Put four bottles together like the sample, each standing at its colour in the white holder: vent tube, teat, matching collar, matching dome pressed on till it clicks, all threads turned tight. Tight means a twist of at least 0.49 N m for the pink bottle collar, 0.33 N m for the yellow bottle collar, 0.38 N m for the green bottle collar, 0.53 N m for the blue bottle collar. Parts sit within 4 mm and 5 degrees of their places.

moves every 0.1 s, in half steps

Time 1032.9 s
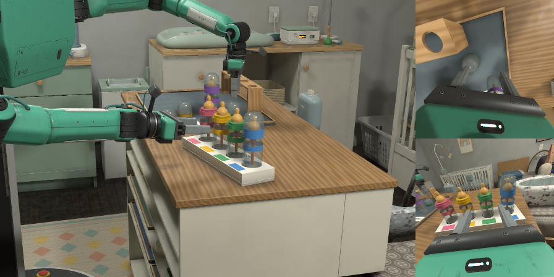C518 R497604607588514546547500412064e391575511 L522615740500600499487499401072e448531787

L494518566502474500500
L496510544502482498500
L496504520500490498500
L496500506500496500500
hold
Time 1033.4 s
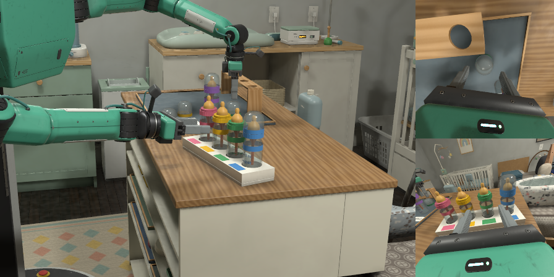C518 R497604607588514546547500411064e391575511 L522617748500600499499499400072e444532791

hold
hold
hold
L496496496
hold
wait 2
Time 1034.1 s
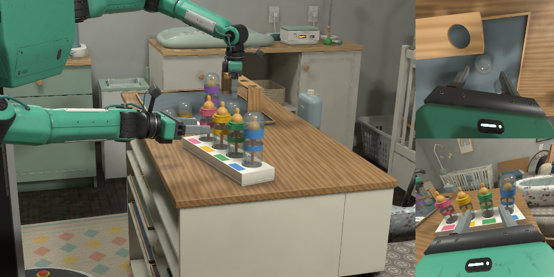C518 R497604607588514546547500411064e391575511 L522617748500600500499500400072e444532790

L498512500
L496528502
L496542502
L498548500e520504488
L498542498e520502488
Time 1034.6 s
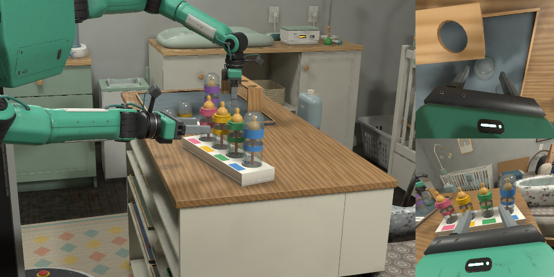C518 R497604607588514546547500411064e391575511 L522626748500600500499500400072e446533789

L498530498e516502488
L498522498
L496518498
hold
L498500500
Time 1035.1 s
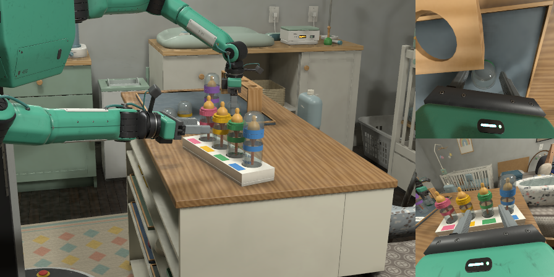C518 R497604607588514546547500411064e391575511 L521632748500600500499500400072e448534787

hold
hold
L498498498500500500478
hold
hold
hold
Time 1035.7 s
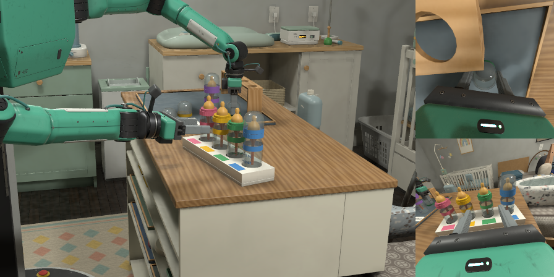C518 R497604607588514546547500411064e391575511 L522632748500600500499500400052e448534787

hold
L498496500
L498494500
L498494498
L498490498
L498476496
L496458494
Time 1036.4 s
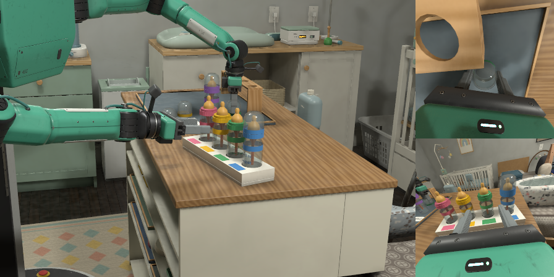C518 R497604607588514546547500411064e391575511 L522630748500600500499500400052e448534788

L496436478500502500500
L496420460500504500500
L498420434500506498500
L496434416500506500500
L496450402500506500500e542478466
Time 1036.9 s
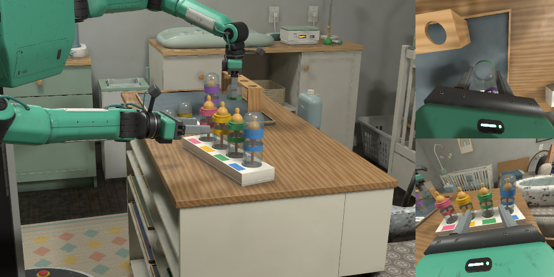C518 R496604607588514546547500411064e391575511 L521613735500600499495499400052e448531787

L496462394500508500500
L496470392500508500500
L496472392500508500500
L496472392500508500500
L494472392500508500500e556480436
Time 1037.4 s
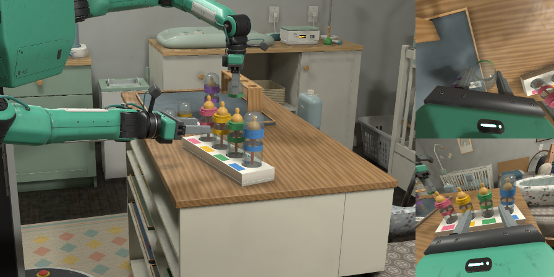C518 R497604607588514546547500411064e391575511 L521605708500600500488500401052e461526776

L494470390500508500500e556478430
L496470392500508500500e554480426
L496470392498508500500
L494472392498508500500
L494472392500510500500
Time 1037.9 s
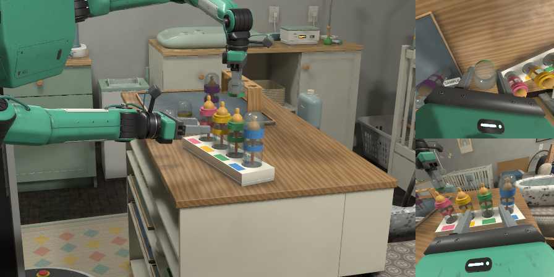C518 R497604607588514546547500411064e391575511 L521598680500600500481500402052e474521758

L494470392500510500500
L496470394500508500500e538484410
L496470392498508498500e532482412
L496472392498508498500
L494476394500508500500
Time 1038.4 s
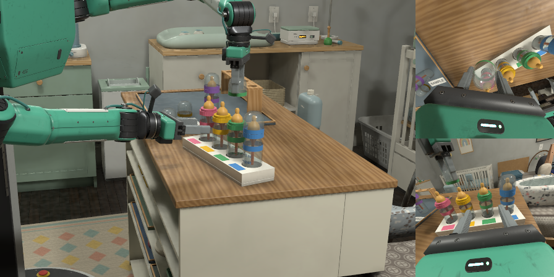C518 R496604607588514546547500411064e391575511 L520591651500600500473500404052e483517736

L494482392500508500500
L496488392500508500500
L496494396498508500500
L494496404498508500500
L494498430
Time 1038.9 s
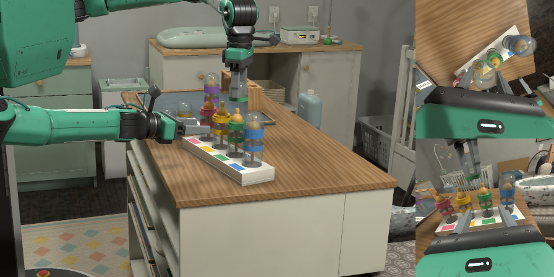C518 R497604607588514546546500411064e391575511 L519588624499600500466500406052e487518711

L496498454500504498500
L498498480
L498498494
hold
hold
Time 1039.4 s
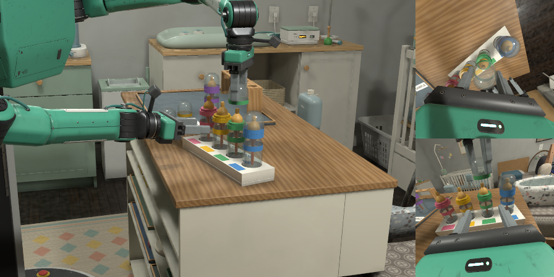C518 R496604607588514546547500411064e391575511 L519588617500600500465500406052e487518704

hold
hold
L498498504
L500498506
hold
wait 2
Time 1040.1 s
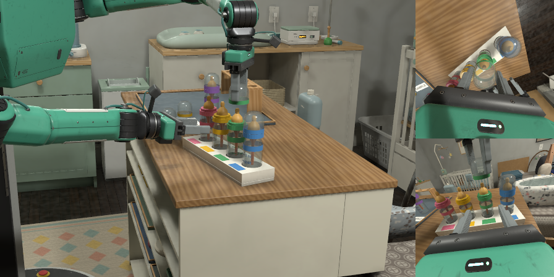C518 R496604607588514546547500411064e391575511 L520588618500600500465500406052e487518705

L494516502500500500496
L492534504500500500509e502514494
L494548504
L496550502
L498542500500500500509
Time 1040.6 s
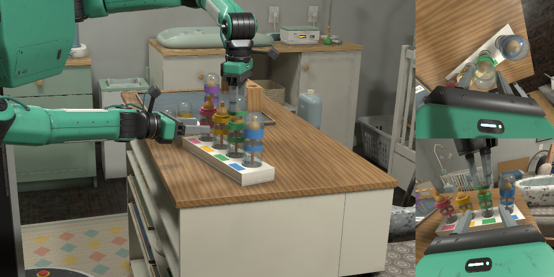C518 R496604607588514546547500411064e391575511 L519597618500600500465500406053e488522704

L498524502500500500509
L498512502
L498508502498500500509
L498508502
L498508502
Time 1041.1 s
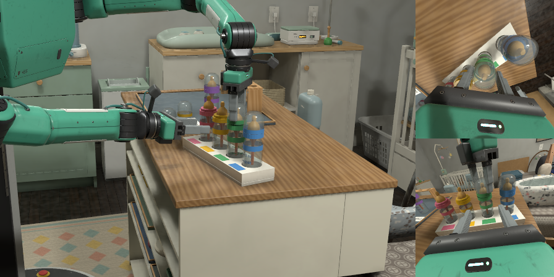C518 R496604607588514546547500411064e391575511 L519602618500600499465499406053e488524704

L498508502
L498506500500500500509
hold
L498506502500500500509
L498506502
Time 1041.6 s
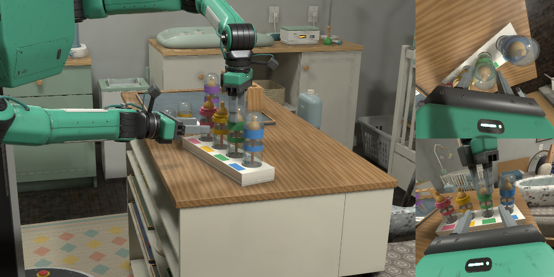C518 R496604607588514546547500411064e391575511 L519603618500600499465499406054e488525704

L498506502500500500509
hold
hold
L498500502500500500512
hold
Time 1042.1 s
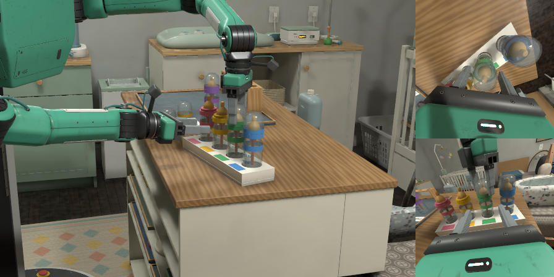C518 R496604607588514546547500411064e391575511 L519604618500600499465499406065e488525704

L498498502
hold
L496490502
L498476502
L498460500
L498446500
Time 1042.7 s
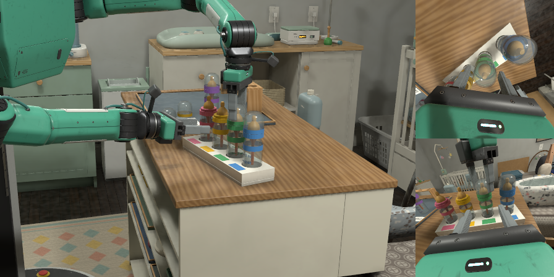C518 R496604607588514546547500411064e391575511 L519600618500600500465500406065e488523705

L498444500
L498456502
L498474502
hold
hold
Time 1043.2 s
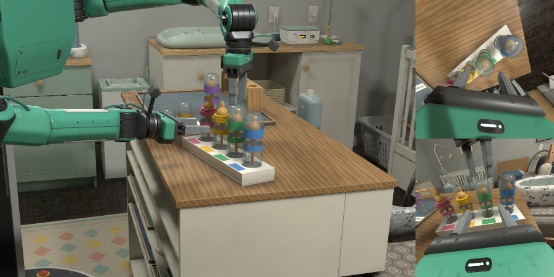C518 R496604607588514546547500411064e391575511 L519591618500600499465499406065e488519705

hold
hold
L496498500500500500460
L496498500500500500460
L498498502500500500460
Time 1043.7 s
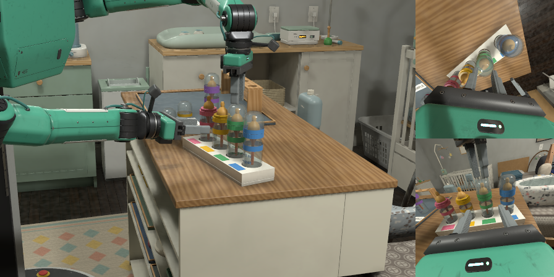C518 R496604607588514546547500411064e391575511 L518591618500600500465500406021e488519705

L498498502500500500469
hold
hold
hold
L498502502
L498504502
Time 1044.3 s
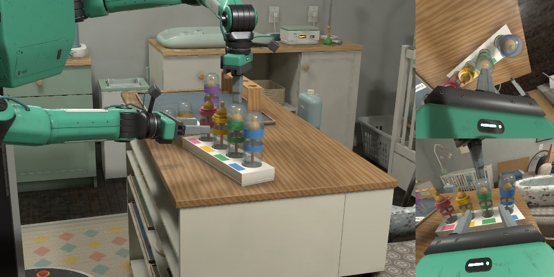C518 R496604607588514546547500411064e391575511 L518591618500600500465500406000e488519705

L498506502
L500506502
L498506502
L498508502
L498514502
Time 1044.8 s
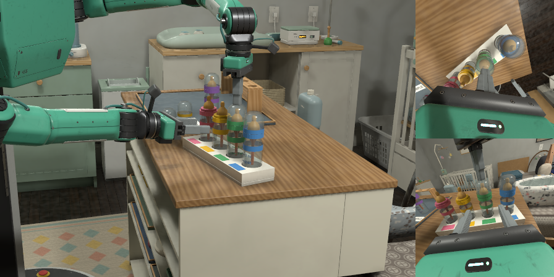C518 R496604607588514546547500411064e391575511 L519593618500600499465499406000e488520705

L498522502
L498528502
L500532502
L500532502
L498530502
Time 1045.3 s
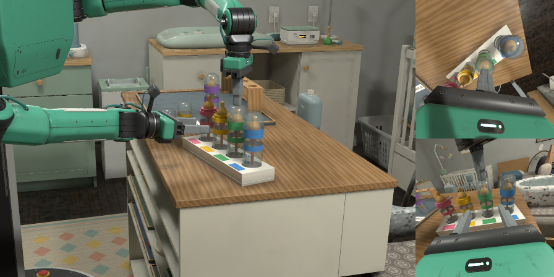C518 R496604607588514546547500412064e391575511 L519593618500600499465500406000e488521704

L498520502
L498508504
L498496504
L496484502
L496482502
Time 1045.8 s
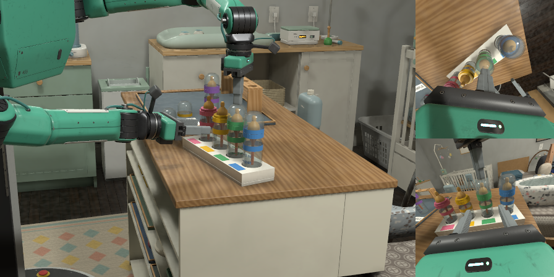C518 R497604607588514546547500411064e391575511 L519592618500600500465500406000e488520705

hold
hold
hold
L498482506500500500540
L492464518500500500540e496476514
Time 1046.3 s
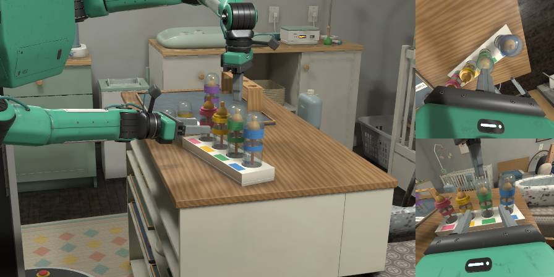C518 R497604607588514546547500411064e391575511 L519589619500600500465500406008e488519706

L482466550500498498540
L472484582500496498540
L468500602500496500532
L468506606500496500500
L466508606
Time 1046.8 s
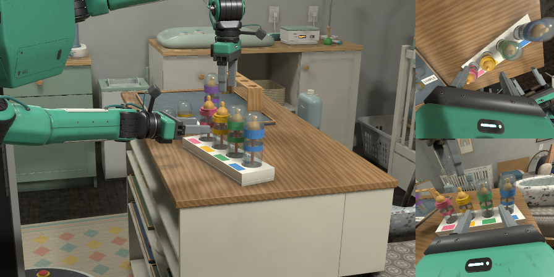C518 R496604607588514546547500412064e391575511 L512586638501600499467500406072e485514727

L466508606500496500500
L466508606502496502500
L466508606502496502500e464504594
L466508604502496500500
L464508604500496500500
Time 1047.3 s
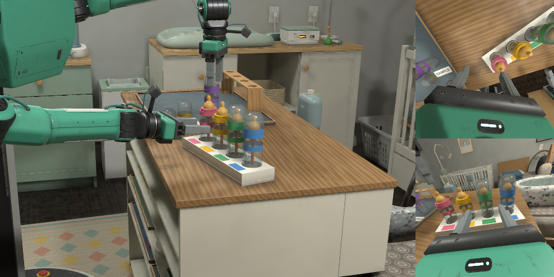C518 R496604607588514546547500412064e391575511 L502589668500600500471500404072e476516753

L464508606500494500500
L464508606
L464508606502496500500
L464508604502496502500e430518580
L466508604502496502500
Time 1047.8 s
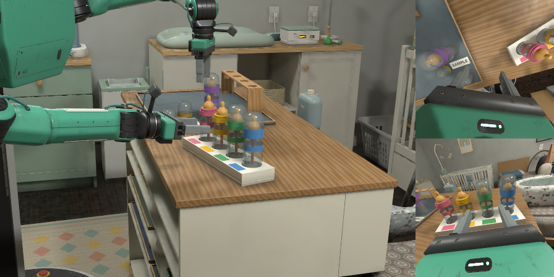C518 R497604607588514546547500412064e391575511 L493592696500600499475499403072e458521778

L466508604502496500500
L464516602500496500500
L464526600500496500500
L466538596502496500500
L470548592502496500500
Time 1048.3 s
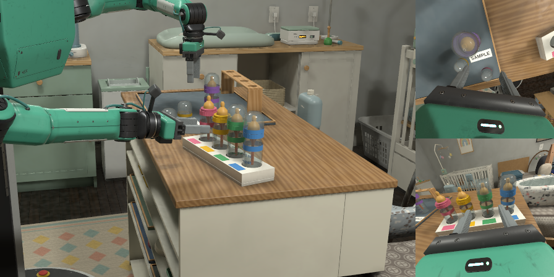C518 R496604607588514546547500412064e391575511 L485599722500600499478500402072e433531797

L470558586502496500500
L470564582502496500500
L472564578
L476558572500498500500
L480544554500498500500
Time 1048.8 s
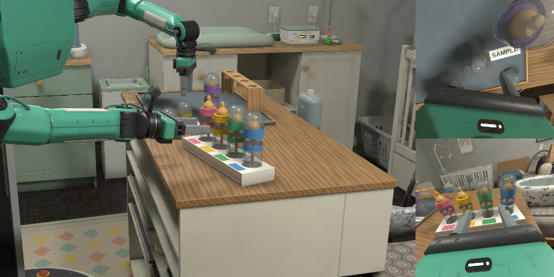C518 R496604607588514546547500412064e391575511 L478615742500600499481499402072e413538804

L486528536e470512506
L492512516
hold
hold
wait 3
L498496498
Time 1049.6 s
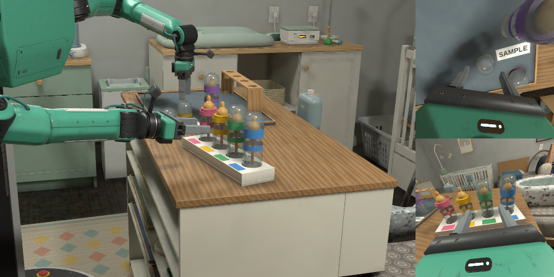C518 R497604607588514546547500411064e391575511 L477618746500600500481500402072e409539805

L498496496
hold
hold
hold
L496512498
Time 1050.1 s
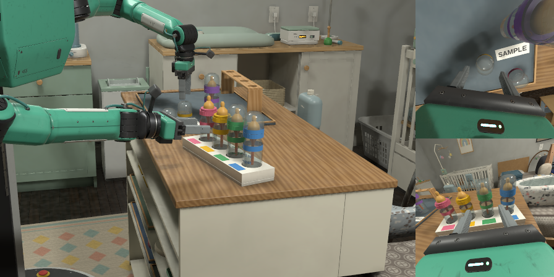C518 R497604607588514546547500411064e391575511 L477618745500600500481500402072e409539805

L494528496
L496542496
L498546498
L498542500
L498530498
